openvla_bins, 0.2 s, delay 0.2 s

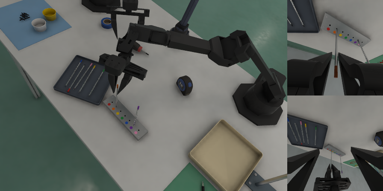R -63 -220 781, -8 90 42, 99 2 15, 66. L -90 -15 692, -30 84 46, 92 38 -9, 13. Camera 713, 14 -53 -84

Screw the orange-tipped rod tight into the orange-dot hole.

128 128 128 128 128 128 255 127 128 128 123 158 172 0
